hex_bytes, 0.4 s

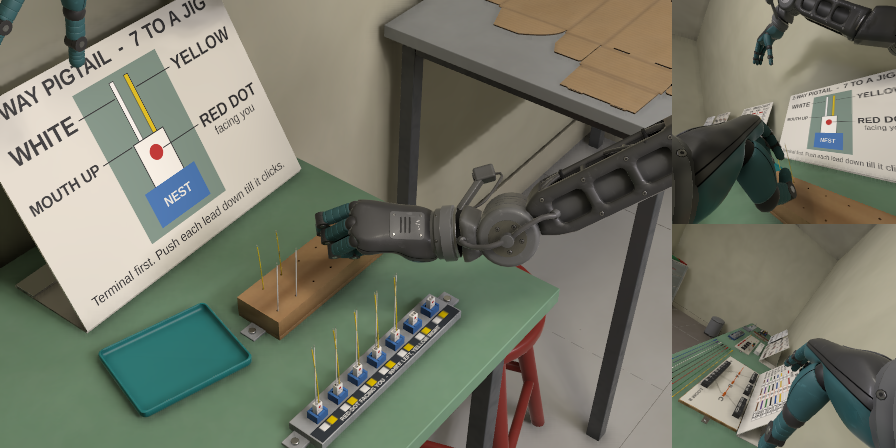R -309 536 898, -27 91 -31, -61 -41 -68, 96, tips 15 -12 123, 21 106 124, 4 106 125, -13 107 122. L -10 844 973, -61 68 39, 79 56 26, 6, tips 18 -32 106, 18 -62 108, 7 -43 74, -10 -40 66. Base. Camera 941, -1 64 77, 100 1 0

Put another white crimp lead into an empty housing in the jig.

8008008008008008000008008008008008008008008008008008008007E66ED849B65A6A3F2EEC800800800800800800800800800800800800800800800
